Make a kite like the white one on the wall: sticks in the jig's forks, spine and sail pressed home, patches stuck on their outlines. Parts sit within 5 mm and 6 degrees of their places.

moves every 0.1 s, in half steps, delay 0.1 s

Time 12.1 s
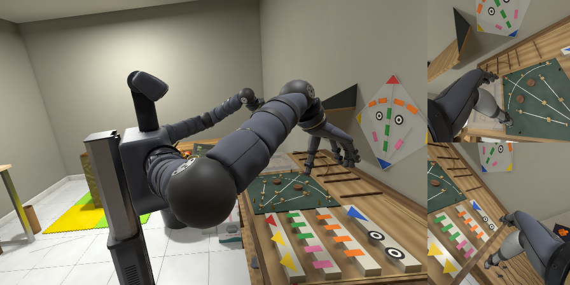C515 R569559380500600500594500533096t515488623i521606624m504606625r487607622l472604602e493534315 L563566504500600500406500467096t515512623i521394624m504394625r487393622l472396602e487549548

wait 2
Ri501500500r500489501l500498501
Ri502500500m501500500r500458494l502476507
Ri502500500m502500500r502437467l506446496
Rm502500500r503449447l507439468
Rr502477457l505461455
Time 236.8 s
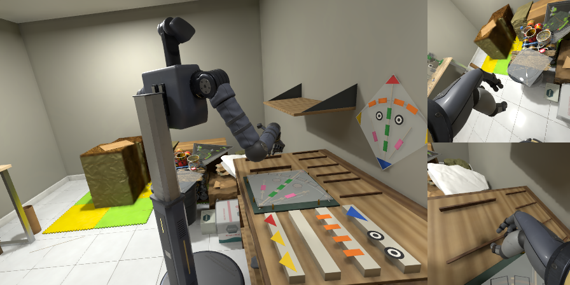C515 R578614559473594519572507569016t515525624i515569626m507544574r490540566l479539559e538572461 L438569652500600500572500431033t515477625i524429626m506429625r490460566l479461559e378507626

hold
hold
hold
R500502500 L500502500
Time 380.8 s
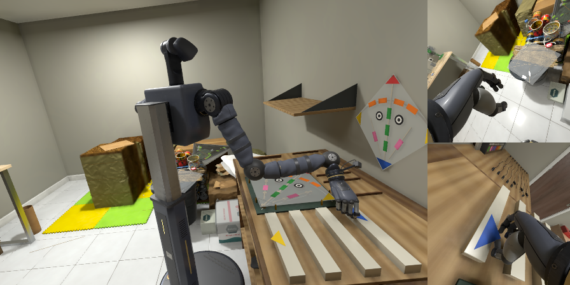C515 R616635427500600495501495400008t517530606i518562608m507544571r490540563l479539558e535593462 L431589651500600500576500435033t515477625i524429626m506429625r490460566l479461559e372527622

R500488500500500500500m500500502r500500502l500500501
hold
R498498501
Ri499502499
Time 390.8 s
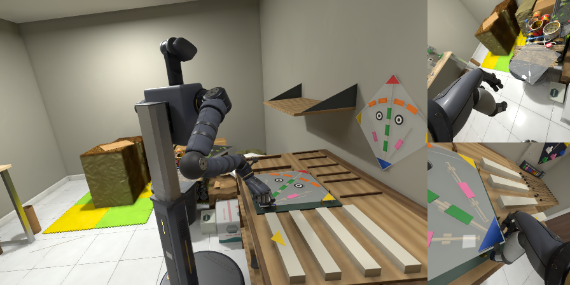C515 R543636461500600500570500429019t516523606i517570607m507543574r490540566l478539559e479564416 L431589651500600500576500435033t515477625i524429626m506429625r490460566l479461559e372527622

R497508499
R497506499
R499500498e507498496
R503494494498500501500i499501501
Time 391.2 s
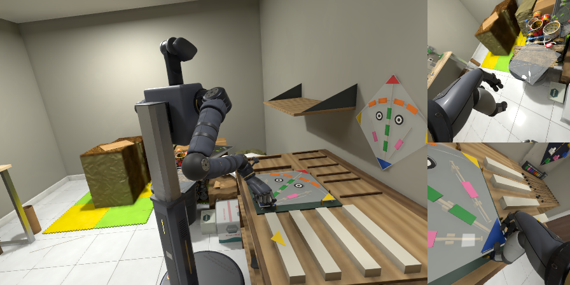C515 R543636461500600500571500429018t517524606i517570607m507543574r490540566l478539559e479564416 L430589651500600500576500435033t515477625i524429626m506429625r490460566l479461559e372527622

R513492483492500495500
R520494474488500488500
R514502480491500489500
R505508492i500499500
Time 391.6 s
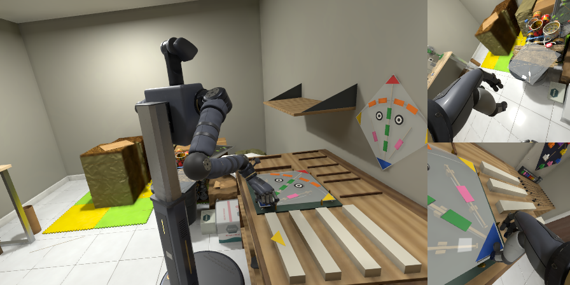C515 R546636457505600494571492430019t516523607i517571608m507543574r490540566l478539559e480564415 L430589651500600500576500435033t515477625i524429626m506429625r490460566l479461559e372527622

R500508500
hold
hold
Rt501499501
Re480508514
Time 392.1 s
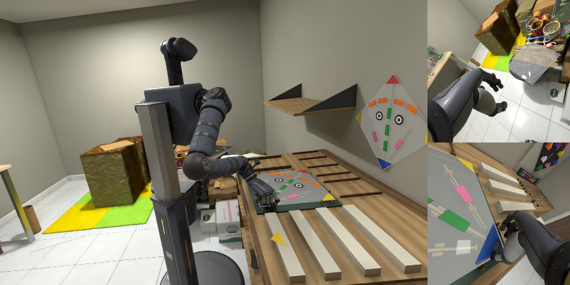C515 R546636457506600494570492430018t516524606i517570608m507543574r490540566l478539559e480564415 L430589651500600500576500435033t515477625i524429626m506429625r490460566l479461559e372527622

Re459516529
Re448520538
Rt502499502e452518537
hold
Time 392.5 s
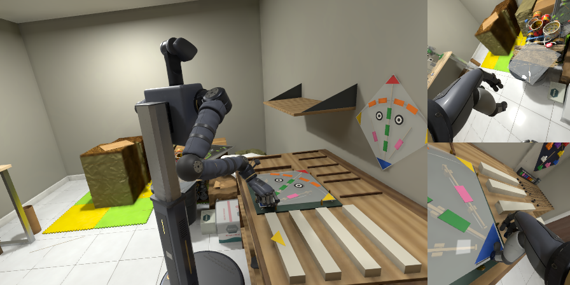C515 R546636457506600494571492430018t516524606i517570608m507543574r490540566l478539559e473566420 L430589651500600500576500435033t515477625i524429626m506429625r490460566l479461559e372527622

hold
Rt501498502
hold
hold
R500482500t501500500i500499499e509490488
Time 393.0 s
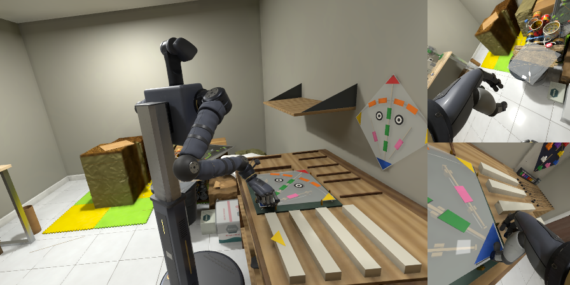C515 R546636457506600494571492430018t517524606i517570608m507543574r490540566l478539559e470567422 L430589651500600500576500435033t515477625i524429626m506429625r490460566l479461559e372527622

R502460496500502500500t501504499i501496499m500500499r500500499l500500499e521478473
R515448477500506500500t500508497i501493497m500500497r500500497l501500497e521472469
R527450452500510500500t500509497i501492497e516470472
R541468427500516500500t500498501i500502501m500500501r500500501l500500501e504482486
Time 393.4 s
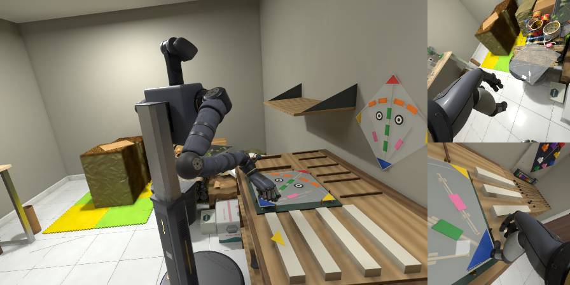C515 R549627451506600494568492427008t517530605i518564605m507543572r491540564l479539557e473562416 L430589651500600500576500435033t515477625i524429626m506429625r490460566l479461559e372527622

R546486408500524500500l500500502
R535496398501530502500
R514498394501534502500l500500501
R474498404500540500500e465480504
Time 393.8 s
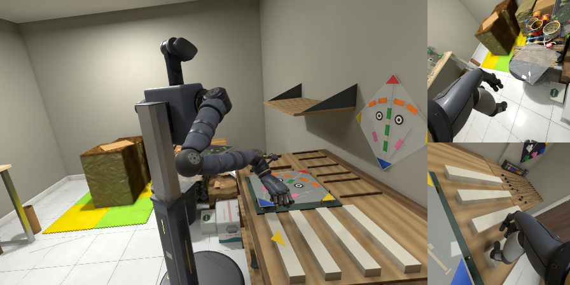C515 R556625434503600494554493416015t517526606i518568607m507543574r491540566l479539559e473560415 L431589651500600500576500435033t515477625i524429626m506429625r490460566l479461559e372527622

R439496415502544499500e445474514
R423496420502550499500e439478522
R427498420501552502500
R448512424501548502500
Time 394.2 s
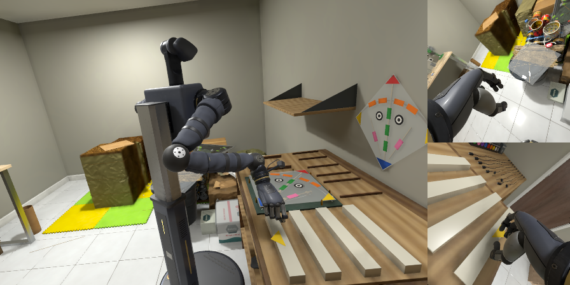C515 R543624415502600495523495403016t518525607i518568607m507543574r491540566l479539559e463556418 L430589651500600500576500435033t515477625i524429626m506429625r490460566l479461559e372527622

R470528434501538502500
R487542459500520500500
R496546486500506500500
R498540501e509516504
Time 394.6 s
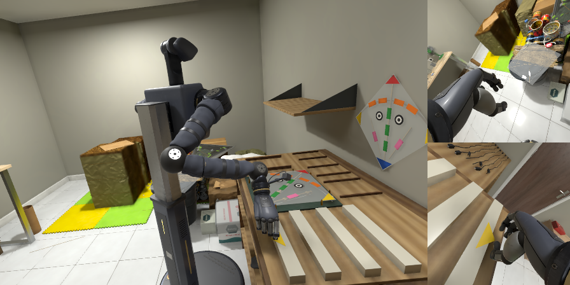C515 R537631404500600496501496400016t518525607i518568607m507543574r491540566l479539559e460558422 L431589651500600500576500435033t515477625i524429626m506429625r490460566l479461559e372527622

R499528503
R501516502
hold
hold
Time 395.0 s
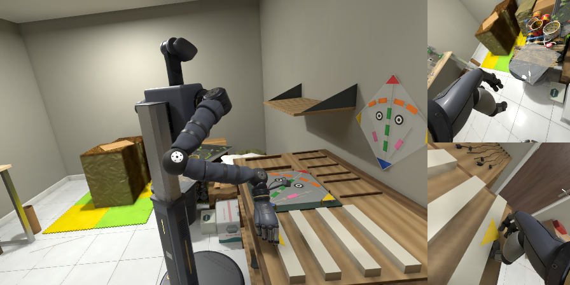C515 R537636404500600496501496400016t518525607i518568607m507543574r491540566l479539559e461561423 L430589651500600500576500435033t515477625i524429626m506429625r490460566l479461559e372527622

hold
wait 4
R498500501
hold
hold
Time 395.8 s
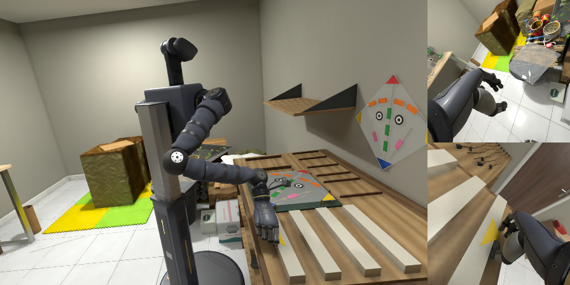C515 R537636404500600496501496400016t518525607i518568607m507543574r491540566l479539559e461561423 L431589651500600500576500435033t515477625i524429626m506429625r490460566l479461559e372527622

hold
R502500499t500505500i500495501
R503500498
Ri500495500
Rt500502500
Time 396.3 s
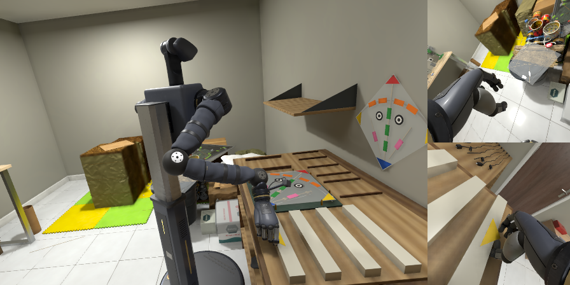C515 R537636404500600496501496400009t517530607i518563608m507543574r491540566l479539559e461561423 L430589651500600500576500435033t515477625i524429626m506429625r490460566l479461559e372527622

Rt500499500
Rt500499499i501498499m500500499r500500499l500500499
Rt500501499i501496499m500500497r500500497l501500497
R500498500t500502499
R500496500t500502501i499501501m500500502r499500501l500500501
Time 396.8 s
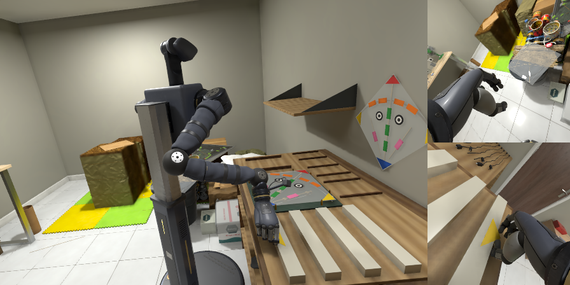C515 R537636404500600496501496400008t517529606i518561607m507543573r491540565l479539558e461561423 L430589651500600500576500435033t515477625i524429626m506429625r490460566l479461559e372527622

R500494500t500502500l500500502
R500492500r500500502
R499490498r500500501l500500501
R499484498i500501499
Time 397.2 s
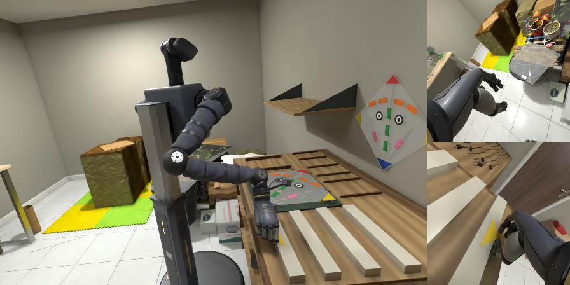C515 R537635404500600496501496400006t517532607i518561608m507543574r490540565l479539559e461561423 L431589651500600500576500435033t515477625i524429626m506429625r490460566l479461559e372527622

R499478498
R499472498
R500462500i500501498
R502456511502498499500
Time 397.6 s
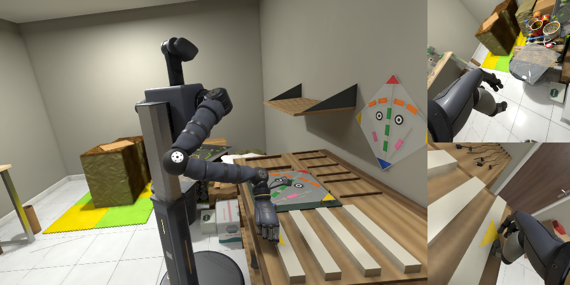C515 R538633403500600495501495400007t517530608i518562608m507543574r490540566l478539559e461560422 L431588651500600500576500435033t515477625i524429626m506429625r490460566l479461559e372527622

R508462521502492499500t501501499e501482490
R529478546500478500500e512490486
R545496573501462502500t501500499e526502485
R555504590501446502500i500499501e533504481
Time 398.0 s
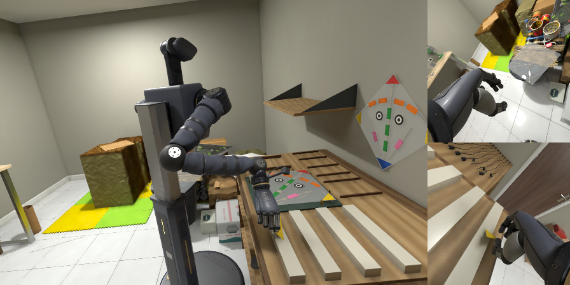C515 R540625408501600495508495400005t518533606i518563607m507543574r490540566l478539559e461557420 L430589651500600500576500435033t515477625i524429626m506429625r490460566l479461559e372527622

R553502594500434500500t500499501e531492475
R546502589500422500500e515486482
R538504580502414499500e488490500
R529504569502410499500e465496519
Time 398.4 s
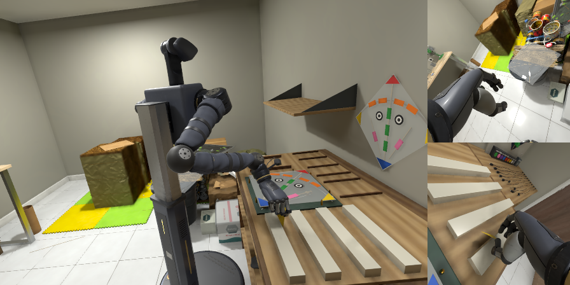C515 R552626430502600496559495420005t518532606i518562608m507543574r490540566l478539559e466556416 L431589651500600500576500435033t515477625i524429626m506429625r490460566l479461559e372527622

R519502563502410499500e456500528
R511502566502410499500e458500527
R503502572502410499500e470498520
R496502579502410499500e484498512
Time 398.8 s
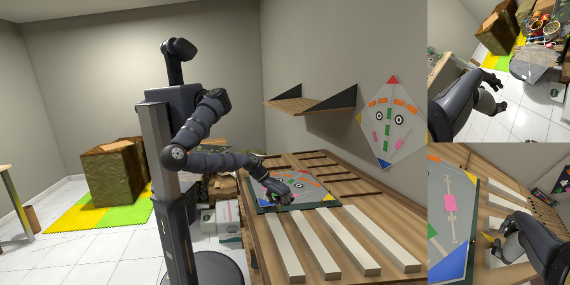C515 R556627442503600498594496465006t518532606i518562608m507543574r490540566l478539559e460556420 L430589651500600500576500435033t515477625i524429626m506429625r490460566l479461559e372527622

R489502588502408499500e500498500
R482502596502408499500e519498484
R478500601502410499500e540496469
R475502603502410499500e569494455
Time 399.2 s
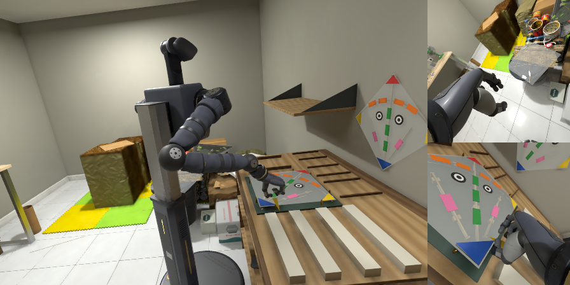C515 R554627461504600501595496531005t518532606i518562608m507543574r490540566l478539559e460556420 L430589651500600500576500435033t515477625i524429626m506429625r490460566l479461559e372527622

R473502604503410501500e593498450
R474502601501410502500e601518463
R476502598501410502500e600542488
R480502588501410502500e606552503
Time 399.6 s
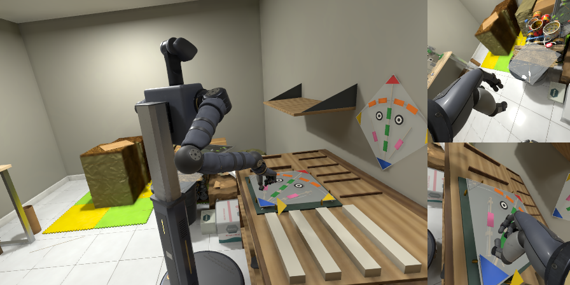C515 R548627486503600503549496587006t518532606i518562608m507543574r490540566l478539559e482560412 L430589651500600500576500435033t515477625i524429626m506429625r490460566l479461559e372527622

R482500580501408502500e633536501
R487500573501408502500e659520502
R490500566501408502500e669512514
R492502561501410502500e666510534
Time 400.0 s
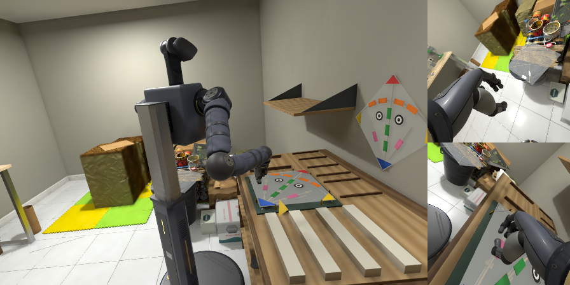C515 R544627501500600504493496600006t518532606i518562608m507543574r490540566l478539559e504565412 L430589651500600500576500435033t515477625i524429626m506429625r490460566l479461559e372527622

R490500557501410502500e664502554
R492500553501410502500e645508573
R494500550501410502500e617524592
R494500550499410503500e588540606
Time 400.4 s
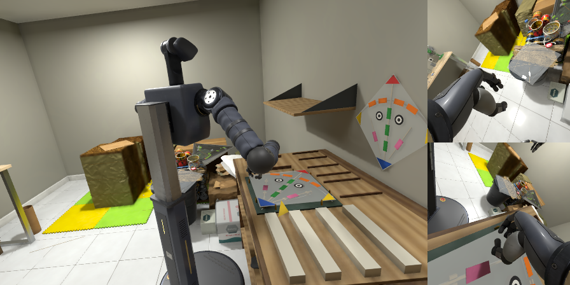C515 R542628514498600503427496568006t518532606i518562608m507543574r490540566l478539559e543569428 L431589651500600500576500435033t515477625i524429626m506429625r490460566l479461559e372527622

R495498547499410503500e566546617
R495498547501410502500e548544620
R495500547500410500500
R493500548500410500500e544516622
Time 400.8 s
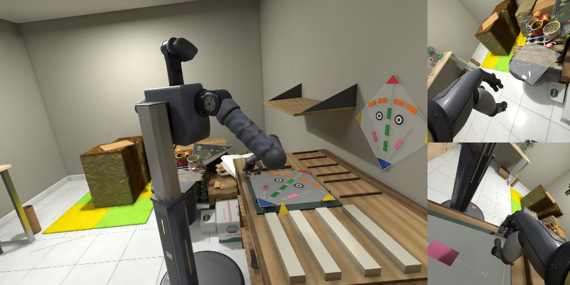C515 R541628523496600501401496516006t518532606i518562608m507543574r490540566l478539559e552576446 L431589651500600500576500435033t515477625i524429626m506429625r490460566l479461559e372527622

R492500546500410500500e557488620
R493502544500414500500e559468616
R496508540500420500500e550464608
R497522527500444500500e531472579
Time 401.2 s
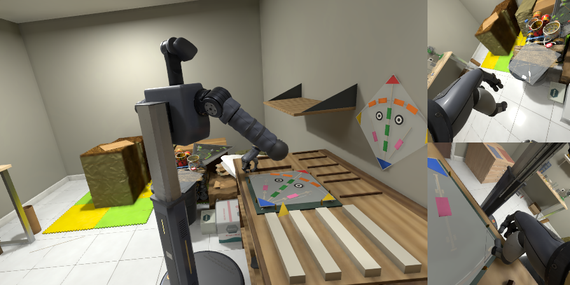C515 R539629532496600498412496452006t518532606i518562608m507543574r490540566l478539559e563575472 L430589651500600500576500435033t515477625i524429626m506429625r490460566l479461559e372527622

R497532515500470500500e514484547
R499524505e503494521
R500510500500498500500
hold
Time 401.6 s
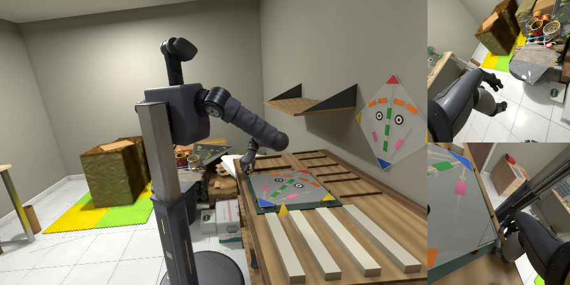C515 R539634536497600497429495430006t518532606i518562608m507543574r490540566l478539559e567571484 L430589651500600500576500435033t515477625i524429626m506429625r490460566l479461559e372527622

hold
R500484500e512486500
R500466500e522472501
R500450500e526466501
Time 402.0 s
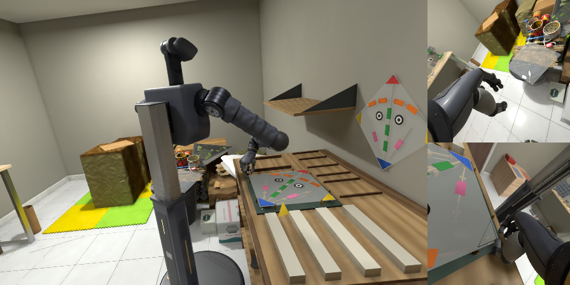C515 R539633536497600497429495430005t518532606i518562608m507543574r490540566l478539559e568570484 L430589651500600500576500435033t515477625i524429626m506429625r490460566l479461559e372527622

R500444500e527460503
R500450500e522466501
R500462500
R499480498
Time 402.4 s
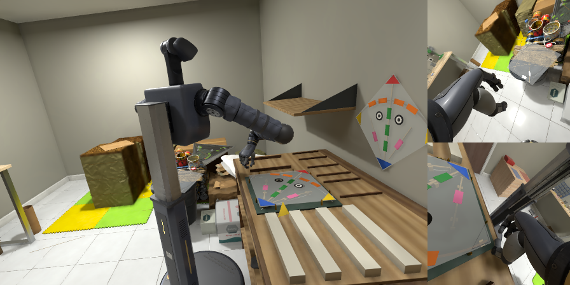C515 R539621537497600497429496430005t518532606i518562608m507543574r490540566l478539559e574562484 L430589651500600500576500435033t515477625i524429626m506429625r490460566l479461559e372527622

R500492500
hold
hold
hold
Rt500497504i499504505
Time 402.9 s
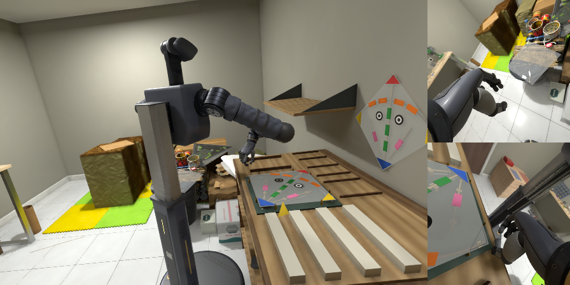C515 R539619536497600497429496430005t518532606i518562608m507543574r490540566l478539559e574561484 L430589651500600500576500435033t515477625i524429626m506429625r490460566l479461559e372527622

Rt500489513i497518515
Rt501469518i496533516
Rt497465513i499534509
Rt498470503i501525500
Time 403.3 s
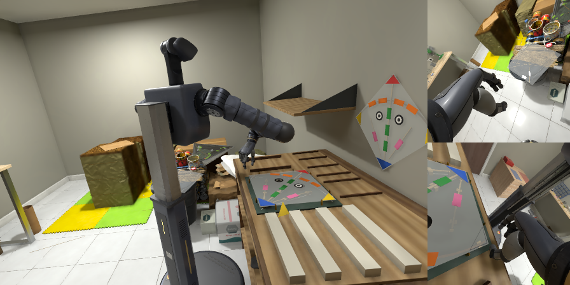C515 R539619537497600497429496430049t518505625i514594626m507543574r490540566l478539559e574561484 L430589651500600500576500435033t515477625i524429626m506429625r490460566l479461559e372527622

Rt497486499
Rt499493499
Ri500501500
Rt500498499
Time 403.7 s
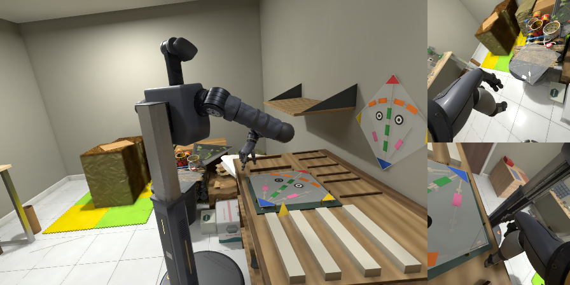C515 R539619537497600497429496430070t515489623i515606624m507543574r490540566l478539559e574561484 L430589651500600500576500435033t515477625i524429626m506429625r490460566l479461559e372527622

hold
R502496496t500508501i500489502
R507484489t500515502i500488502
R514472480i500488501e517472481
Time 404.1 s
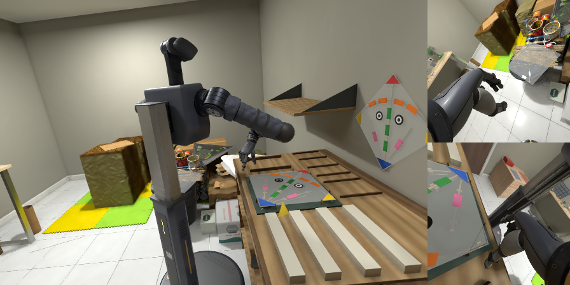C515 R540618536497600497429496430060t515494624i515596626m507543574r490540566l478539559e575561483 L430589651500600500576500435033t515477625i524429626m506429625r490460566l479461559e372527622

R517466474i500489500e522460478
R519466473i500489500e519464473
R515468475t500502498i500489500
R512476481t500507499i500489500
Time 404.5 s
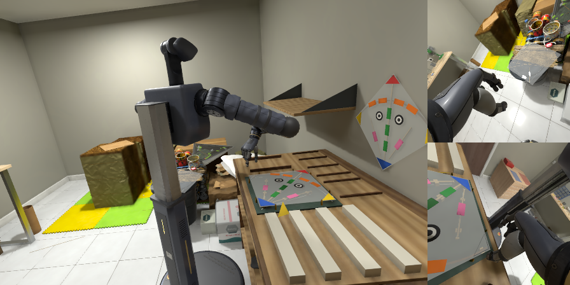C515 R543612531497600497429496430045t515503625i515584626m507543574r490540566l478539559e578555479 L431589651500600500576500435033t515477625i524429626m506429625r490460566l479461559e372527622

R507488491t500509500i500489500
Rt500511500i500488500
Rt500510500i500487500
Rt500509500i500494500
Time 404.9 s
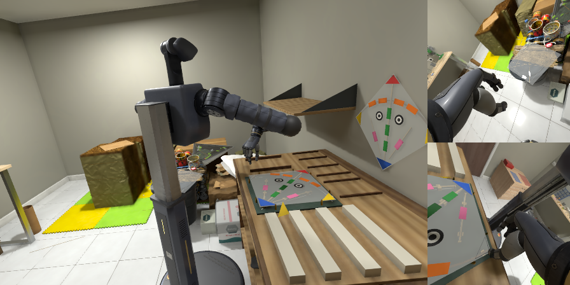C515 R544609529497600497429496430028t515514625i515570626m507543574r490540566l478539559e579553476 L430589651500600500576500435033t515477625i524429626m506429625r490460566l479461559e372527622

Rt500510500i500494500
Rt500511500
Rt500503499i500496499
Rt501512497i502486496m500500498r500500499l501500499
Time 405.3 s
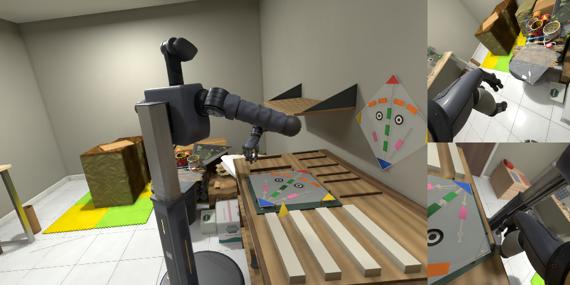C515 R544609529497600497429496430012t515526625i516563626m507543574r490540566l478539559e579553476 L430589651500600500576500435033t515477625i524429626m506429625r490460566l479461559e372527622

Rt500504500i500500499m499500500r500500501l501500500
Rt500507499i500495499m500500499r500500499
R497500499500502500500t501514496i502489496m500500497r500500497l500500498
R496502500501506502500t499499500i499505501m500500501r500500501l500500501e496508493
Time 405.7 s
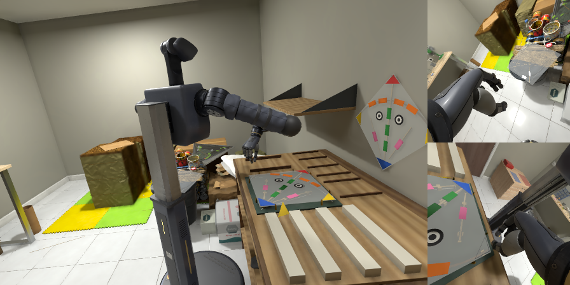C515 R544609529497600497429496430002t516533623i516556624m506543574r490540566l479539559e579553476 L430589651500600500576500435033t515477625i524429626m506429625r490460566l479461559e372527622

R493504500501510502500t499495502r500500501l500500501e491516489
R491504501501514502500m500500502e489520486
R488504500501516502500t500497501e487524482
R488506500501520502500e483528480
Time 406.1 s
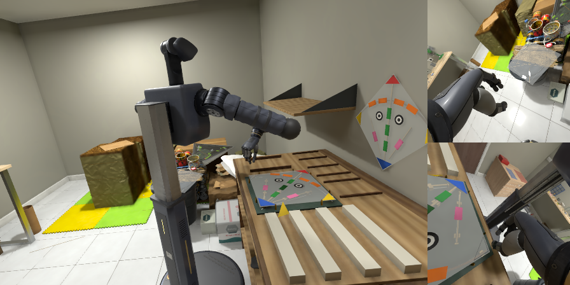C515 R542610529495600498423495436006t515531624i515562625m506544575r490540566l479539560e577555474 L430589651500600500576500435033t515477625i524429626m506429625r490460566l479461559e372527622

R490508499501524502500e480530474
R491508496499528503500e478530471
R491508493497532502500e475532466
R494510490497534502500e470532462
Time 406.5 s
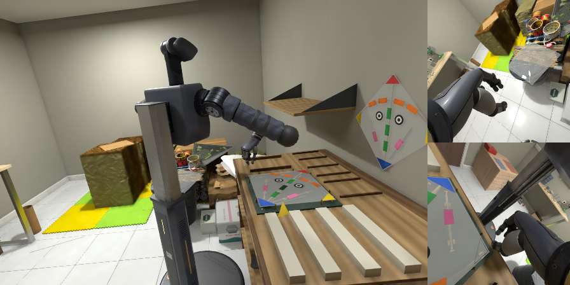C515 R540612529493600498411493455006t515531624i515562625m506544574r490540566l479539560e572563467 L430589651500600500576500435033t515477625i524429626m506429625r490460566l479461559e372527622

R498510485495538503500e467532457
R502510480492542502500e464530451
R506512475491544501500e462528448
R510512469488546500500e459522445
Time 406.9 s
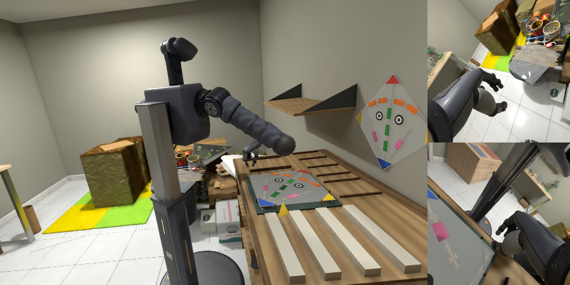C515 R540614525491599495402490484006t515531624i515562625m506544574r490540566l479539560e564570457 L430589651500600500576500435033t515477625i524429626m506429625r490460566l479461559e372527622

R513512462486548499500e457518442
R518512455483550498500e456514440
R521512448482550497500e455508439
R525510444479550496500e454502437
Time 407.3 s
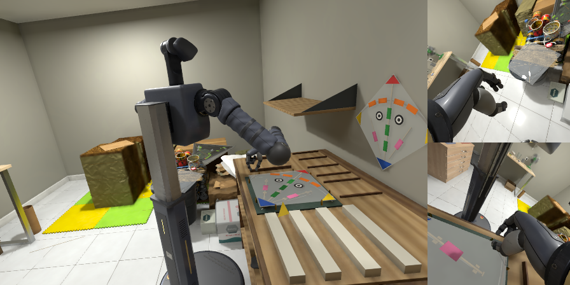C515 R543617516489599488402491517006t515531624i515562625m506544574r490540566l479539560e557572448 L430589651500600500576500435033t515477625i524429626m506429625r490460566l479461559e372527622

R528510437477550497500e455494439
R529508432476550495500e456488438
R529504427475550494500e457484439
R530500424474548492500e459480443
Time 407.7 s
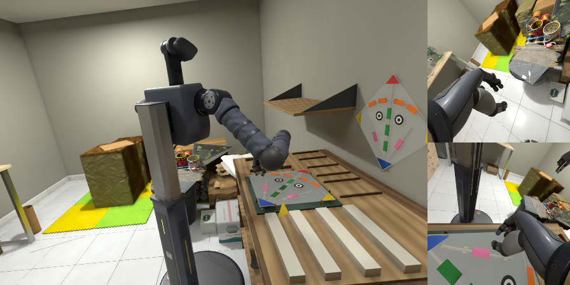C515 R549618502485596477415499553006t515531624i515562625m506544574r490540566l479539560e547571434 L430589651500600500576500435033t515477625i524429626m506429625r490460566l479461559e372527622

R529496423474544492500e461474446
R529494423473542490500e464470451
R528492425475538489500e469468455
R526488429478536490500e471466459
